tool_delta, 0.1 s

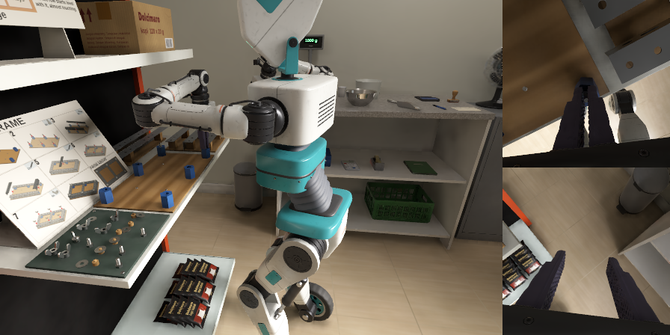R 26 302 1425, -25 89 38, 83 0 56, 58. L -193 383 1100, 1 100 0, 48 -1 88, 6. Base. Camera 435, -1 40 92, 100 1 0

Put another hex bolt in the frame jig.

R500500500 L500500504500500500494 B500500500
